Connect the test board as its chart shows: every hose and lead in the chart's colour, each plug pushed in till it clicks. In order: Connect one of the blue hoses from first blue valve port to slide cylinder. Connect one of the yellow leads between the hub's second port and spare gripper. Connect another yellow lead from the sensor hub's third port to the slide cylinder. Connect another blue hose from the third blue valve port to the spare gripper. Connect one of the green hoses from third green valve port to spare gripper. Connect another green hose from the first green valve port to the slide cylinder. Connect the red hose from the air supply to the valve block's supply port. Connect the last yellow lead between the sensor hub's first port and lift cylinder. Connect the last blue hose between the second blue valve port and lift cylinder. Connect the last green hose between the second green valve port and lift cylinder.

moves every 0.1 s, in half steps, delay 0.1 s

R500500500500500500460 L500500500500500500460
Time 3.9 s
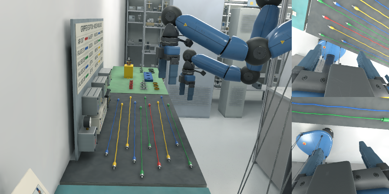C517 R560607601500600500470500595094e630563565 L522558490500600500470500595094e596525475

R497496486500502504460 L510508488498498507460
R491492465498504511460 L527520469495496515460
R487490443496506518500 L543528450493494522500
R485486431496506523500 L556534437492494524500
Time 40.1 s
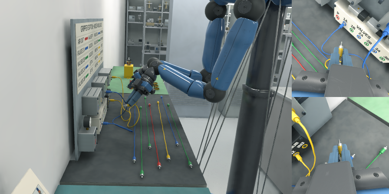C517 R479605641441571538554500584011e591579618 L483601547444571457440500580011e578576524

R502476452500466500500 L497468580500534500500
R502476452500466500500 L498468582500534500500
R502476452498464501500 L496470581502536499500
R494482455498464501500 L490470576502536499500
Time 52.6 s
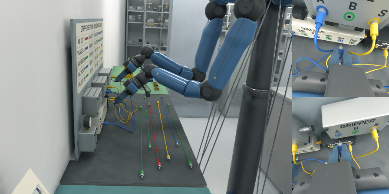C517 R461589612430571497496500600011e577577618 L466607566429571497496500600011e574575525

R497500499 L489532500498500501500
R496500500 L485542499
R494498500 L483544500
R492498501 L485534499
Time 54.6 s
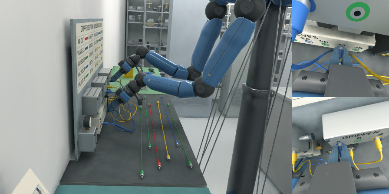C517 R455589612430571497496500600011e570576617 L456618566430571497496501600011e566572528

R496500501501500502512 L496498500501500502512
R498500501 L498498501
R500500500 L500498500
L502500499
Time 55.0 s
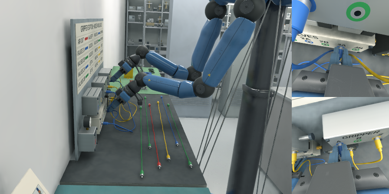C517 R455589612430571497496500600011e570576617 L456618566430571497496500600015e567572528

R506498500 L506498500
R524482502 L524478502
R541464502500502500500 L545456500500498500500
R563462502500508500500 L562440501500492500500
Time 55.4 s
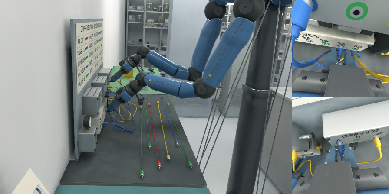C517 R458587612429571497496500600023e574577617 L460615566429571497496500600023e571574526

R577470506500514500500 L570432500500488500500
R581480506500520500500 L573430490500482500500
R576490508500524500500 L572438476500476500500
R557504509500528500500 L558458444498470501500
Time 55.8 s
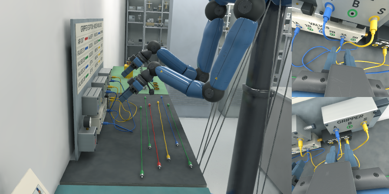C517 R472581613429571504506500600023e583578617 L473602565430571491487500599023e578576524

R534516506500530500500 L542480416498466501500
R519524506500532500500 L527500400500466500500
R514526508500532500500 L518512393500466500500
R514526508500530500500 L516514392500466500500
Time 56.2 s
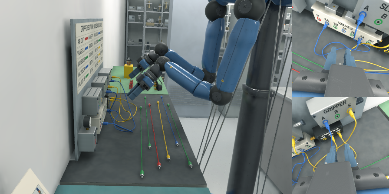C517 R482584615432570520528500596023e591579618 L484596549434570475465500594023e585578519

R514524508500530500500 L516512394500466500500
R515526507500530500500 L517512396497466499500
R515526507500532500500 L519514395497466499500
R515526507499532498500 L517514396500468500500
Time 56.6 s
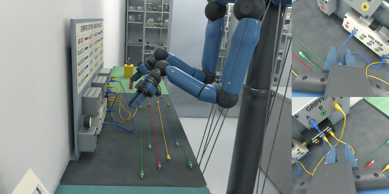C517 R485590617439570537552500585023e591579618 L488600523444571457439500580023e591579513

R513524506499530498500 L517514396500468500500
R513524506500530500500 L519512395498466501500
R515526505500530500500 L519512397498466501500
R517526506500530500500 L518514399500468500500
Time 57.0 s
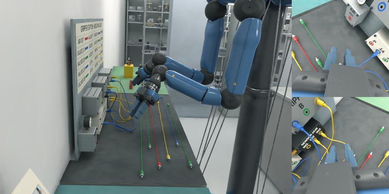C517 R488595618449571549569500572023e589579617 L491603502454571446423500564023e593579512

R517524506500530500500 L518514399500468500500
R515524505500530500500 L519512397498468501500
R515526505500532500500 L519514397498466501500
R517526505500532500500 L518518399500466500500
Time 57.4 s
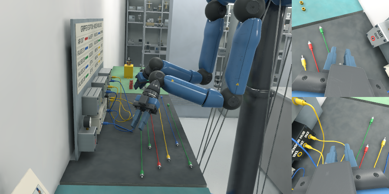C517 R491601620461571559584500554023e585578615 L496606479469570436410500544023e592579511

R517530505499530498500 L517524402499468498500
R517546505499530498500 L517536406499470498500
R516560503500530500500 L516544415500474500500
R514558503500524500500 L513542436498480501500
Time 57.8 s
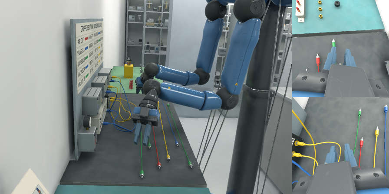C517 R495609621477571567595500532023e581578613 L500612457486571431402501520023e587578509

R511544502500516500500 L507532455498486501500
R506524500500508500500 L504516477500492500500
hold
hold
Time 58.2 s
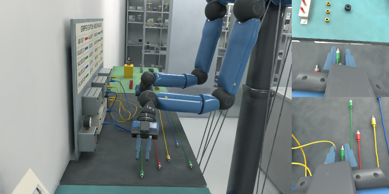C517 R497619621487570570598500519023e578578612 L502619447495571429400501508023e583578507

hold
R501524502 L499526503500506500500
R498550501497498499500 L499550503501512502500
R497556499 L500558500
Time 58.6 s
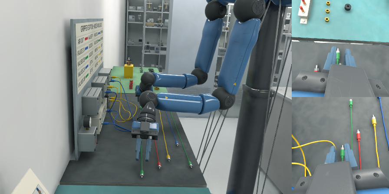C517 R497621621487570570598500519023e578578612 L502621447493571429401500510023e584578507

R500552500 L500554500500504500500
R500532500 L501532502
L501510502
hold
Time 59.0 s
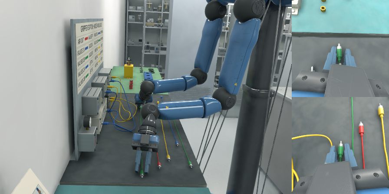C517 R497632621487571569598499520022e577577612 L502632447490570430401500514023e585578508

hold
R500500500500500500477 L500500500500500500477
hold
hold
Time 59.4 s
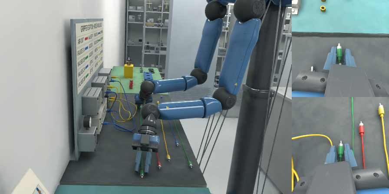C517 R497632621486571569598500520023e578577612 L502632447490570430401500515023e585578508

hold
L500502500
hold
hold
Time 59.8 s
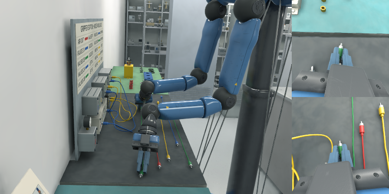C517 R497632621486571569598500520011e578577612 L502632447490570430401500514011e585578508

hold
R500476496500496500500 L500472506500504500500
R500450489500490500500 L499442520500510500500
R497440491500484500500 L495438549500518500500
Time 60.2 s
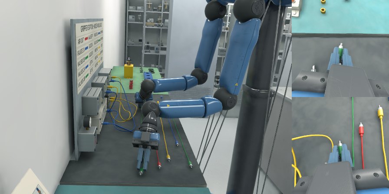C517 R497626620484571568597500524011e579578613 L502625449487570430402500518011e587578508

R492440496500478500500 L490448576500524500500
R488452502500472500500 L485462593500526500500
R484468508500470500500 L482476601500526500500
R482474509503470501500 L481480603500528500500
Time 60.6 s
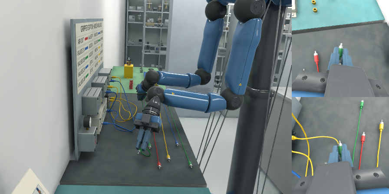C517 R495616620472572564592500540011e583578614 L499617466476570433406500534011e593579510

R483474506503470501500 L481480603502530499500
R483472506500470500500 L481480603502528499500
R486472507500470500500 L482482602500528500500
R486474507500470500500 L483480604500530500500
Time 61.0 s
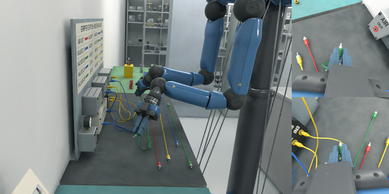C517 R491610621456571555578500562011e590579618 L495612492460570441417500556011e596579511

R484474508500470500500 L483480604500528500500
R485472506500470500500 L481480605502528499500
R485472506501470502500 L481480605502530499500
R485474506501472502500 L482480607500530500500
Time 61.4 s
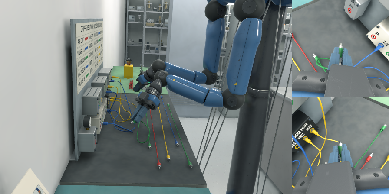C517 R487604623445571544562500579011e595579619 L491608515449571451431500573011e594579512

R485474506500472500500 L482480607501528502500
R485472506500470500500 L484480606502528499500
R487472505500470500500 L482480607502528499500
R487474505500470500500 L482480607500528500500
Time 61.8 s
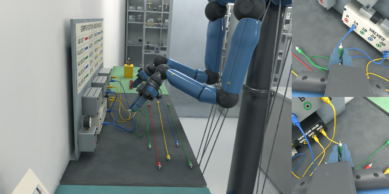C517 R484599624437571532545500589011e597579619 L488604535440571462446500584011e590578515

R488474507500470500500 L484478606500530500500
R488472507500470500500 L486478605502530499500
R482474504500470500500 L483480604502528499500
R468478501500470500500 L476486603500530500500
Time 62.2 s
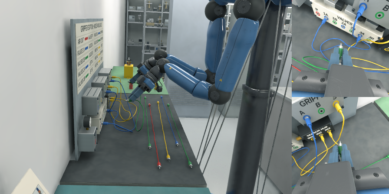C517 R481592625431571514520500598011e596579618 L484598562433571477468500595011e581576524

R451482499500472500500 L467496595500532500500
R433488497500476500500 L443520566503530501500
R424494496500480500500 L424540532503526501500
R434498495500484500500 L431540510502520499500
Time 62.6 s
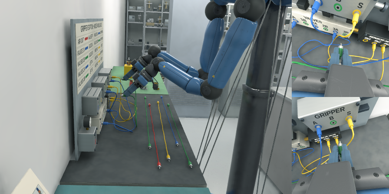C517 R469589625430571502503500600011e586579619 L474601576430571491488500599011e576574529

R453500494500490500500 L451532501500512500500
R478498498500494500500 L477516496501506502500
hold
L503498497500500500500
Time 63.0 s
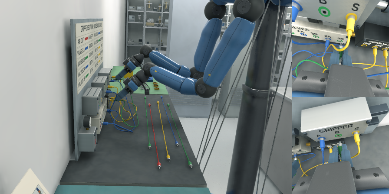C517 R460590624430571497496500600011e576577620 L465607577429570497496500600011e570573531

hold
hold
hold
R497500499 L497500499
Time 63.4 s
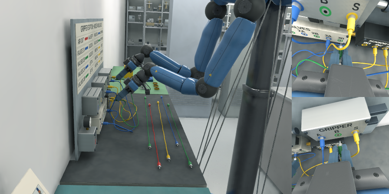C517 R461589624430571497496500600011e576577620 L465607577429571497496500600011e571573530

R499500498 L497500499
R500500500 L500500500
hold
hold
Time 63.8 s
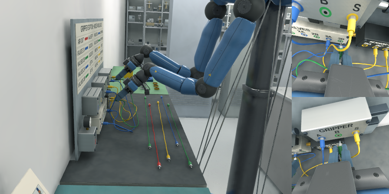C517 R460590624430571497496500600011e576577620 L465607577429571497496500600011e570573531

hold
R497500499498500501500 L496518500
R497498497 L489538500
R495498498 L485544499
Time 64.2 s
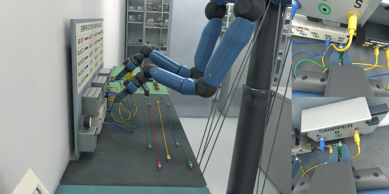C517 R460590624430571497496500600011e576577620 L464610577429571497496500600011e570572531

R494500500 L485542499
R494500500 L487532499
R491500499 L487516499
R489500500 L487504499
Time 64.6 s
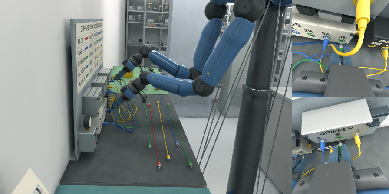C517 R458589624430571497496501600011e574577620 L461618577429571497496500600011e568571532

R489498500 L487500499
R485498499 L485500499
R482500498 L483500500
R477500500501502502500 L477498500
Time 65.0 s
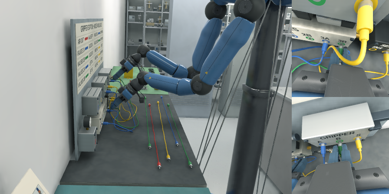C517 R456589623430571496495501600011e572576620 L458618576429571497496500600011e565570533

R470500500 L470498498
R470500500 L468500499
hold
R485500501 L483500500
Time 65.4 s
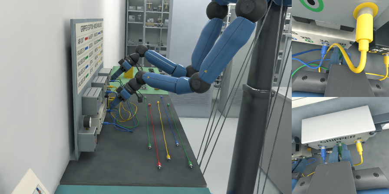C517 R454589623430572497496500600011e568576620 L456618576430572497496500600011e562569534

R494500500 L489498500
R494500500 L492498501
R494500500
hold
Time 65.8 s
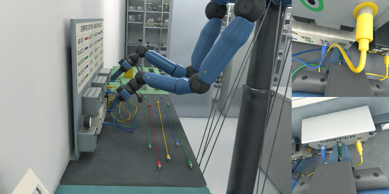C517 R454589623430571497496500600011e569576620 L456618576430571497496500600011e563569533

hold
R494500500501500502514 L491500499501500502515
R496500500501500502512 L494500500501500502512
R498500501
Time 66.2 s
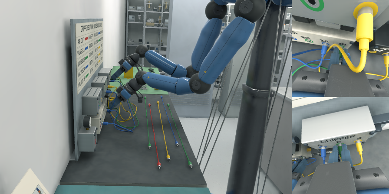C517 R454589623430571497496500600011e569576620 L456618576430571497496500600011e563569533

R501502502 L496500500
R503502501 L497500499
R506496500 L506496500
R526478501 L526476501
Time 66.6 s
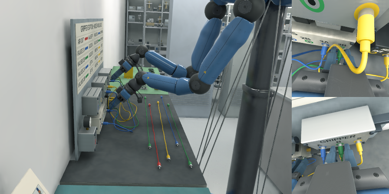C517 R454589624429571497496500600023e570576620 L456618576429571497496500600023e563569533

R550460503500502500500 L548454502500498500500
R574460505500510500500 L565436502500492500500
R590470507500518500500 L574428498498486501500
R590486518500526500500 L579430490500480500500
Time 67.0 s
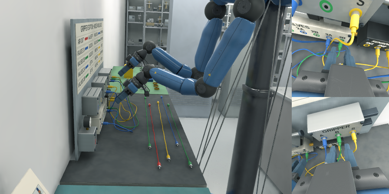C517 R467582624429571501501500600023e577578619 L467607577429571495492500600023e570572531

R579500528500532500500 L576438476500474500500
R554516538500534500500 L562464454500468500500
R532526546500536500500 L546490434499464498500
R522530549499538498500 L535506421497462499500
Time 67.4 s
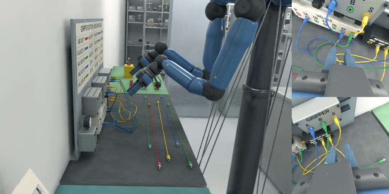C517 R482583632431570518525500597023e592579618 L483597569432571481472499596023e578575528

R522532549500538500500 L528514415498460501500
R524532549500536500500 L526516416500460500500
R526530548500536500500 L529516417500462500500
R526528548500536500500 L530516419500462500500
